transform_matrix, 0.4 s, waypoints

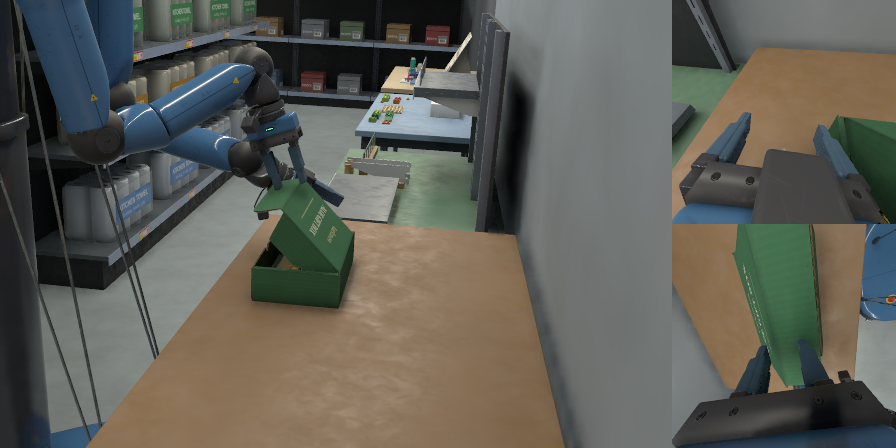R 457 14 188, 33 -4 -94, -94 11 -33, 40. L 547 167 84, 88 6 -48, -4 -98 -19, 90. Base. Camera 556 -1426 573, 0 95 -31, 100 2 4
right matrix: -0.122 -0.936 0.331 0.457 -0.993 0.115 -0.041 0.014 0.000 -0.334 -0.943 0.188; gripper: 0.040
left matrix: 0.479 -0.036 0.877 0.547 -0.186 -0.981 0.062 0.167 0.858 -0.192 -0.477 0.084; gripper: 0.090
base: 0.000 0.000 0.000

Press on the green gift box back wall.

right matrix: -0.124 -0.934 0.335 0.458 -0.992 0.116 -0.042 0.014 0.000 -0.338 -0.941 0.187
left matrix: 0.661 -0.245 0.709 0.631 -0.293 -0.954 -0.056 0.136 0.690 -0.171 -0.703 0.072
